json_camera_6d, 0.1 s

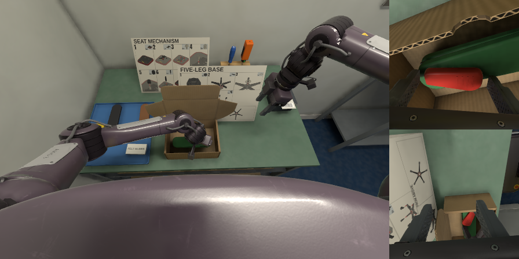R 266 -95 615, -20 45 87, 3 89 -46, 60. L 29 50 778, 13 17 98, -92 -35 18, 94. Base. Camera 1573, 0 -46 -89
{"right": {"position": [0.266, -0.095, 0.615], "rotation": [0.979, 0.064, 0.193, 0.032, 0.889, -0.456], "gripper": 0.060}, "left": {"position": [0.029, 0.050, 0.778], "rotation": [-0.372, 0.921, -0.110, -0.919, -0.350, 0.178], "gripper": 0.094}, "base": [0.000, 0.000, 0.000]}

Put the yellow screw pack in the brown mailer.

{"right": {"position": [0.266, -0.095, 0.615], "rotation": [0.979, 0.064, 0.193, 0.032, 0.889, -0.456], "gripper": 0.060}, "left": {"position": [0.027, 0.049, 0.776], "rotation": [-0.372, 0.922, -0.110, -0.920, -0.350, 0.178], "gripper": 0.094}, "base": [0.000, 0.000, 0.000]}
